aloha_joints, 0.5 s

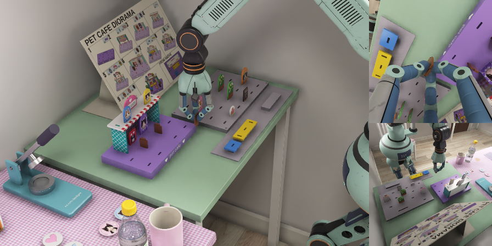R joints -4 28 102 -1 42 13, 477 31 101, -1 0 -100, 99 -16 -1, 0, tips 0 -10 146, 5 4 145, -5 4 146. Torso joints 240. Base. Camera 16 1254 981, 31 -76 -57, -93 -35 -4
[-0.061, 0.481, 1.772, -0.013, 0.730, 0.229, 0.00, 0.000, -0.010, 0.146, 0.005, 0.004, 0.145, -0.005, 0.004, 0.146, 0.240, 0.000, 0.000, 0.000]

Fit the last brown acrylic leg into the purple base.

[-0.193, 0.679, 1.439, -0.033, 0.863, 0.370, 0.15, 0.000, 0.011, 0.132, -0.019, -0.012, 0.124, 0.019, -0.011, 0.124, 0.240, 0.000, 0.000, 0.000]
